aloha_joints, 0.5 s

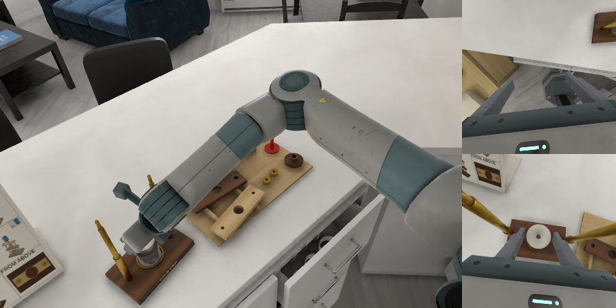R joints 90 30 -101 108 -126 77 88, 702 -120 112, 53 -3 -85, -6 -100 0, 69. L joints 109 46 -96 103 105 -95 57, 590 260 276, 0 0 -100, 0 -100 0, 128. Torso joints 797. Base. Camera 230 130 829, 43 -58 -70, -84 -54 -7
[1.910, 0.798, -1.677, 1.796, 1.829, -1.651, 0.997, 1.00, 1.578, 0.529, -1.755, 1.878, -2.191, 1.342, 1.530, 0.54, 0.797, 0.000, 0.000, 0.000]

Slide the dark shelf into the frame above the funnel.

[1.909, 0.798, -1.678, 1.797, 1.828, -1.650, 0.998, 1.00, 1.653, 0.627, -1.722, 2.036, -1.989, 1.314, 1.297, 0.54, 0.798, 0.000, 0.000, 0.000]
